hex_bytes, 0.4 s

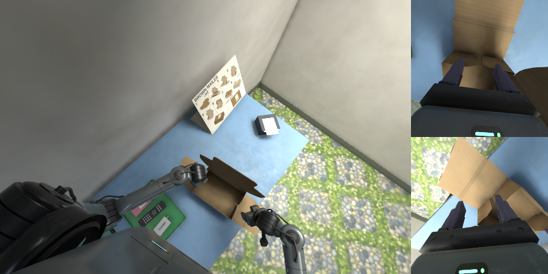R 224 865 -70, -5 100 8, -97 -3 -24, 68. L -32 887 100, 1 100 1, 56 -2 83, 67. Base. Camera 1775, 0 93 36, 100 0 0

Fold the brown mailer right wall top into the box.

BB24989338CF8EAE1C45D800800800800800800405800800800
